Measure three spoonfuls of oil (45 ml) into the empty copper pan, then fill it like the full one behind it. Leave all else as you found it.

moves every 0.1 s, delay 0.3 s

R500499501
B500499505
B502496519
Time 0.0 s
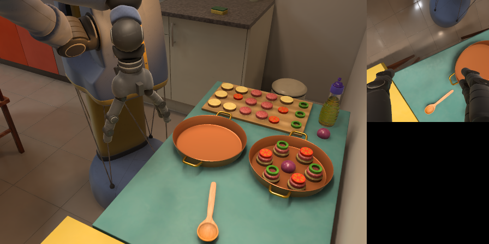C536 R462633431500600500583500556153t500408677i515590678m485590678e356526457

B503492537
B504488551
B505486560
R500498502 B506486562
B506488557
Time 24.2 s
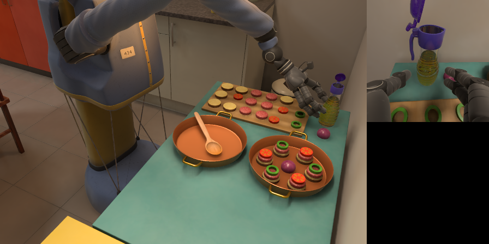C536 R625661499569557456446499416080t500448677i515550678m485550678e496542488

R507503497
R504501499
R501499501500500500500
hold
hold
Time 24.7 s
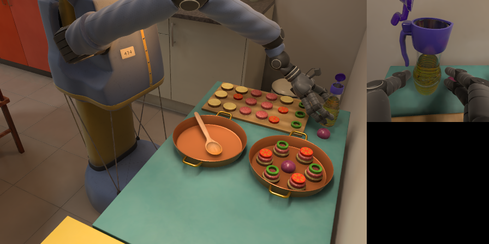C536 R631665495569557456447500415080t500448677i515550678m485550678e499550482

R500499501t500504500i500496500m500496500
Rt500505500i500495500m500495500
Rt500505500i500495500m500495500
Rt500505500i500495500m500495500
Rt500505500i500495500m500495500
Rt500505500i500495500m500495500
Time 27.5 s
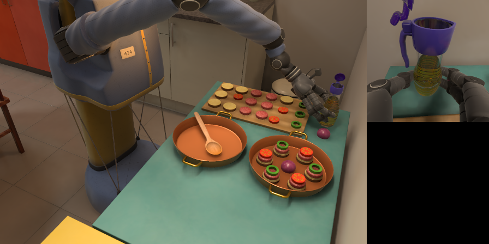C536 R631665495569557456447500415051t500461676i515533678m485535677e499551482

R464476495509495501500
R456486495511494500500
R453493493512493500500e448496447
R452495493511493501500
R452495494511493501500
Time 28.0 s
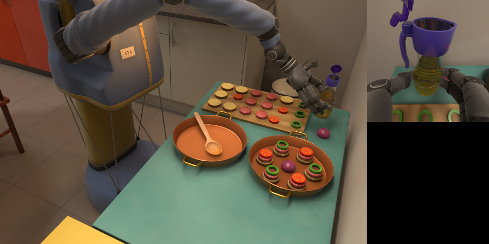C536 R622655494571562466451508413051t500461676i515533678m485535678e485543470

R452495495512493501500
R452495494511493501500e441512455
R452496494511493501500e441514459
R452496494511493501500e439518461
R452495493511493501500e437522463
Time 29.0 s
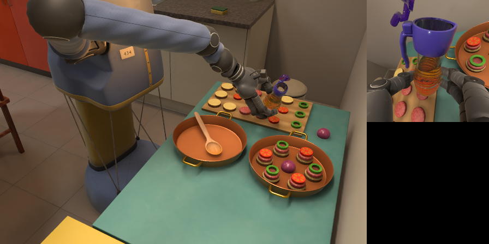C536 R570651487573568511471544415051t500461676i515533678m485535678e423551423

R452496494511493501500e436531486
R453496494512493500500e436532490
R454497495512493500500
R459499495511493500500
R466500496511493500500
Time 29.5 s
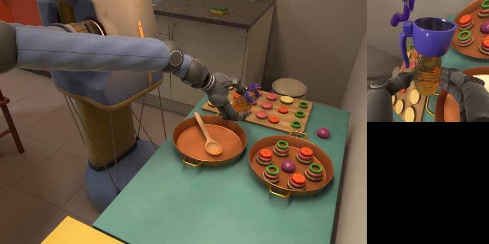C536 R544650484569564533480561423051t500461676i515533678m485535678e388565413

R471501497511493500500
R474502497511494500500
R476503497511494499500
R478503497511494498500e473534500
R480503498511494499500e477531500
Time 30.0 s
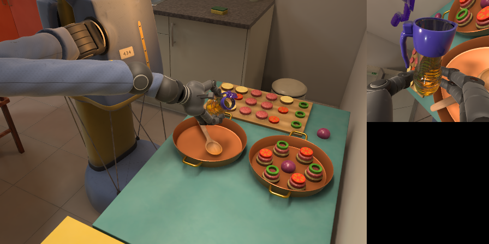C536 R523650481565554553489576436051t500462676i515533678m485535678e362582411

R482504498511494499500
R486503499509495499500
R491502500505497499500
R496499500
R499498501501500500500
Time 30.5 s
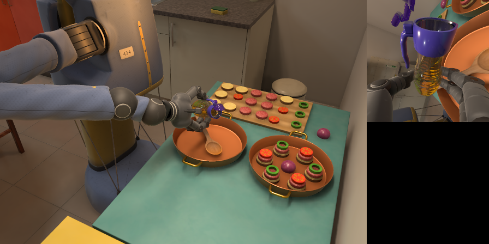C536 R512652480559540570497588452051t500462676i515533678m485536678e349596411

R500498501
hold
hold
hold
R500498502501499501500
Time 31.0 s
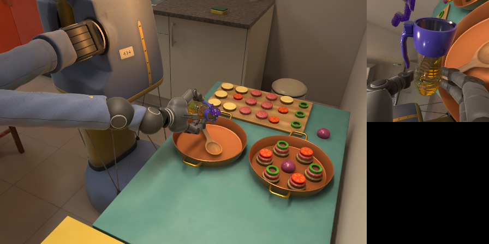C536 R509653479558536573499590457051t500462676i515534678m485536678e347599411

R500499502502499501500
R500499502502500501500
R499499501502501501500
R499499501503500501500
R499499502503500501500
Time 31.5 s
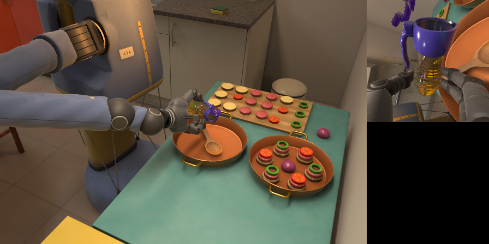C536 R509653479557535574498591459051t500462676i515534678m485536678e348599411

hold
hold
hold
R500498501501500500500
hold
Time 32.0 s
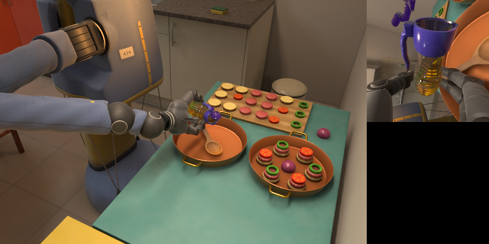C536 R509654480557533576496593463051t500462676i515534678m485536678e348600411

hold
hold
R500498501500500501500
R500499501501500501500
hold
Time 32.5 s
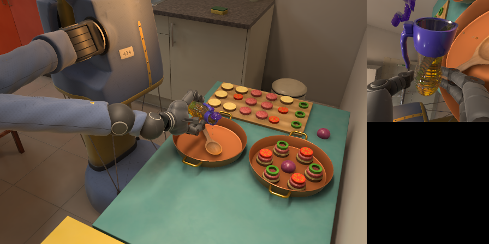C536 R509654480557532576496593464051t500462676i515534678m485536678e348601411

hold
hold
R499498502500500500500
R499498502501500500500
hold
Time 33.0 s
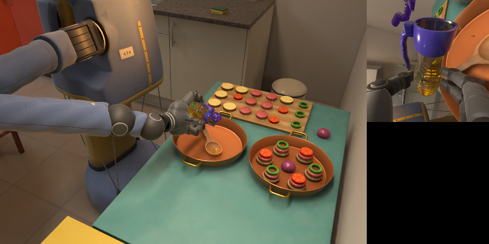C536 R509654479556531576495594465051t500462676i515534678m485536678e348601411

hold
R500498501500500501500
hold
R500498501500500500500
hold
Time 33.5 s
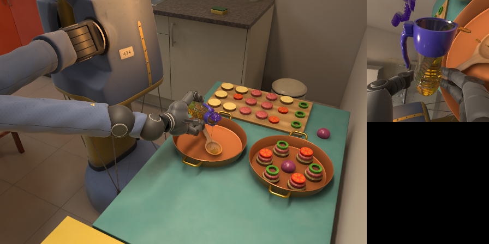C536 R509654480556530577495594466051t500462676i515534678m485536678e348601411

hold
hold
R500499501500500500500
hold
hold
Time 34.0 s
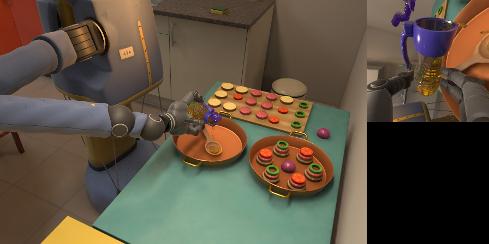C536 R509654480556530577494594467051t500462676i515534678m485536678e348601411

hold
R500498502500500500500
R500498502501500500500
hold
hold
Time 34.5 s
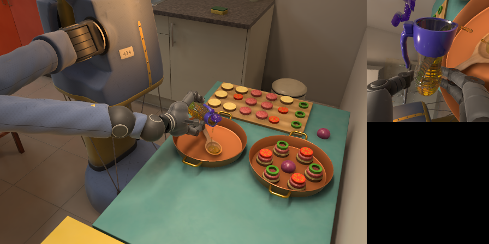C536 R509654480556530577494594467051t500462676i515534678m485536678e348601411

hold
hold
hold
hold
hold
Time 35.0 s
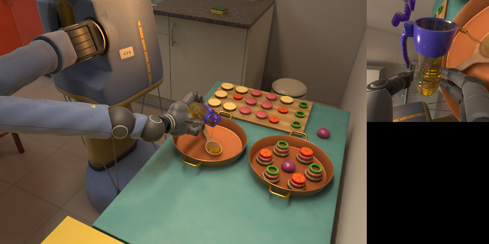C536 R509654480556529577494595468051t500462676i515534678m485536678e348602410

hold
hold
hold
hold
hold
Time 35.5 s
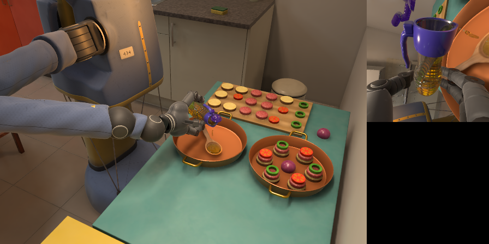C536 R509654480556529577494595468051t500462676i515534678m485536678e348602410

hold
hold
hold
hold
hold
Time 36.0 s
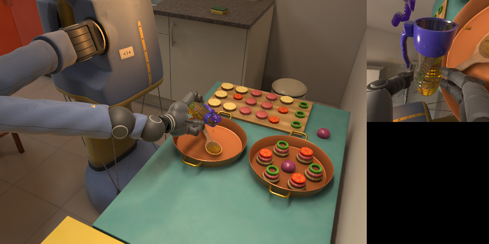C536 R509654480556529577494595468051t500462676i515534678m485536678e348602410

R500497501498500500500
R500497501496500499500
R500496501494500498500
R500496500493500497500
R500495501494500497500
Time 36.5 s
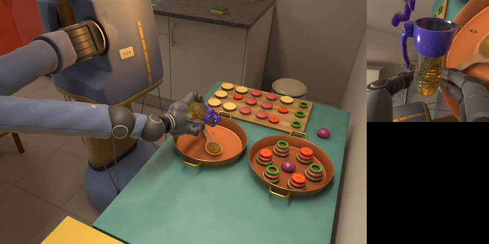C536 R509654480556530577494594467051t500462676i515534678m485536678e348601411

R500497501495500499500
hold
hold
hold
R499497501
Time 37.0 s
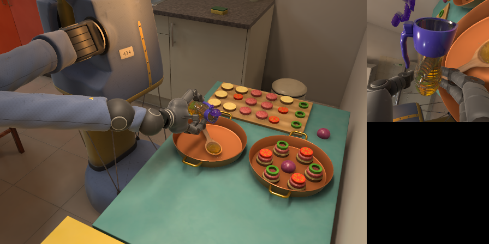C536 R509653479557536574498591458051t500462676i515534678m485536678e348599411

hold
R500497501498500499500
R501497501496500498500
R503496501492500497500e500493501
R506495500488501496500e501489501
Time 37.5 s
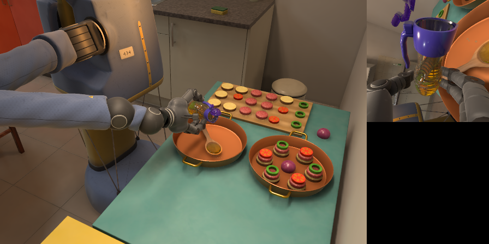C536 R509653479557536574498590457051t500462676i515534678m485536678e348599411

R515495501485503497500e510485499
R526495504484505499500e525478497
R537494507484506501500e538470495
R544494509485508502500e549467496
R548494509486509502500e554464498
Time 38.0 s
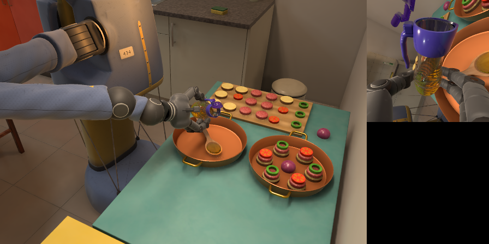C536 R513652479561545566502582443051t500462676i515534678m485536678e350594411

R548493509486509502500e558463502
R547491510487509502500e560464506
R547491510487509501500e560465509
R547491509488508500500e560466513
R547489509489508500500e559468517
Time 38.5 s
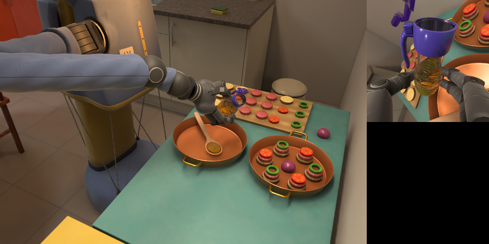C536 R537651482566562542490563423051t500462676i515534678m485536678e378575410

R547489510489508500500e559470520
R547490510489507500500e560471524
R548492509490507500500e559473527
R548494509490508499500e560477531
R547496510489508499500e560481533
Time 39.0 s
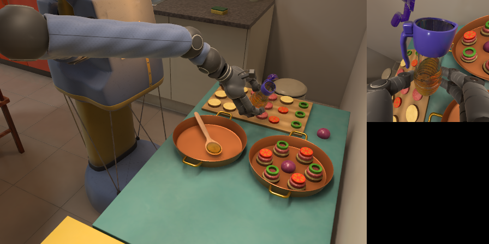C536 R562647485570569519478546414051t500462676i515533678m485536678e412556418

R547498510489508499500e561484536
R548502510489508499500e561488538
R547505509489508498500e560493540
R547507509489508498500e559498542
R547508509490508498500e558502544
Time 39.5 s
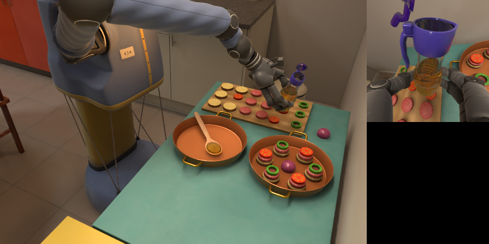C536 R589645489571570496466529410051t500462676i515533678m485536678e444544436

R546509510490507498500e557506546
R546511509489507498500e556511547
R543514508489507498500e553516547
R538517508490507497500e549520545
R526519507492506497500e539521535
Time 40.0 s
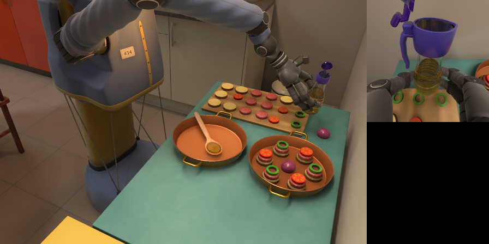C536 R615650493570566473455513412051t500462676i515533678m485536678e475542460

R513519504495504498500e527519522
R504515502497502499500
R500510500
R499507501
R499506501
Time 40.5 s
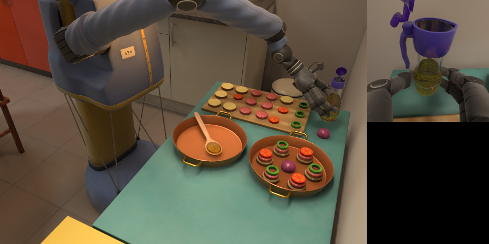C536 R632660495569558456446500416051t500462676i515533678m485536678e497550480

R500504502
R500500501
hold
hold
hold
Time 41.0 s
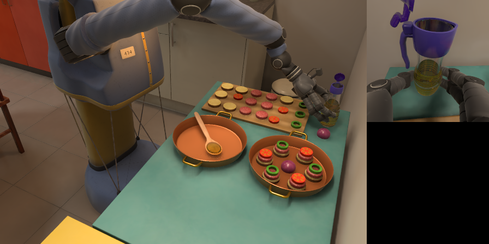C536 R632665495569557455446500416051t500462676i515533678m485536678e499553481

hold
R499499501t500515497i500488498m500488498
Rt500503500i500497500m500497500
Rt500499500i500501500m500501500
Rt500498500i500502500m500502500
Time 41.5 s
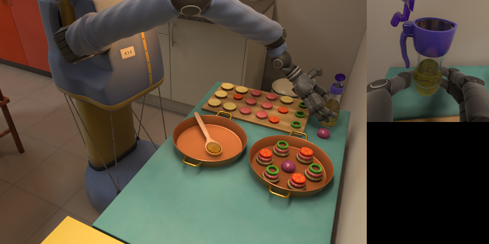C536 R632665495569557455446500416051t500462676i515533678m485536678e499553481

Rt500498500i500503500m500504500
Rt500496500i500507500m500506500
Rt500487500i500514500m500512500
Rt500490500i500513500
Rt500495500m500507500
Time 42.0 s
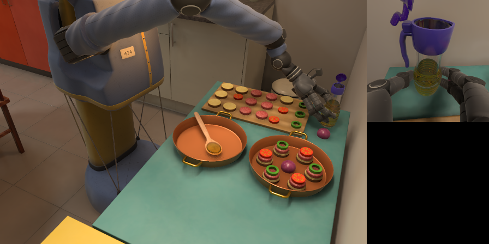C536 R632665495569557455446500416057t500458676i515536678m485538678e499553480

hold
hold
hold
R496495504501501500500
R490490508
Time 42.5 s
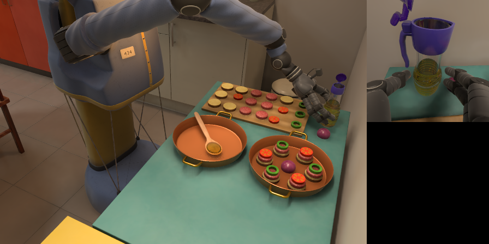C536 R632665495569557455446500416080t500448677i515550678m485550678e499553480

R480483514502501501500
R471477517504501503500
R461475515506503504500
R453478509509505506500e475478486
R449486499511507508500e471482478
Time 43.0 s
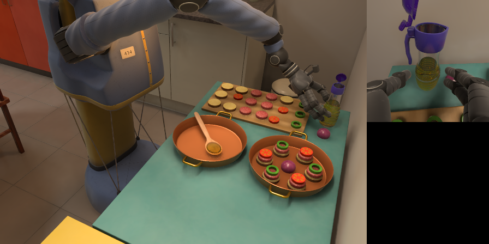C536 R627662498568559456445501417080t500448677i515550678m485550678e497550480

R446492489512508510500e468488471
R445497485512508511500
R446496485512508511500
R446496485513508511500
R446496486513509511500e463499467
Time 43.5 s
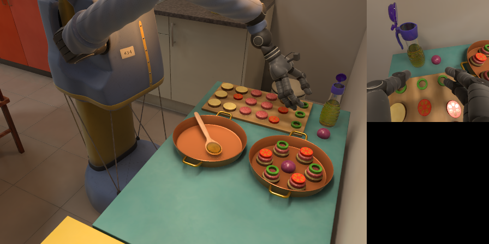C536 R601653500557573461437508423080t500448677i515550678m485550678e482539470

R445497485512509511500e462500469
R446497485512508511500e461503468
R446496485513508511500e460505468
R445496485513509511500e459507469
R445497485513508511500e458510470
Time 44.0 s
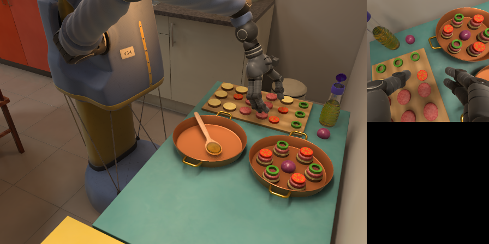C536 R571652492537589473424512436080t500448677i515550678m485550678e461537452

R446498485513508511500e457512471
R446497484513508511500e456513473
R446497485513508511500e456514475
R448499486512508511500e458512479
R453502487511507511500e462502488
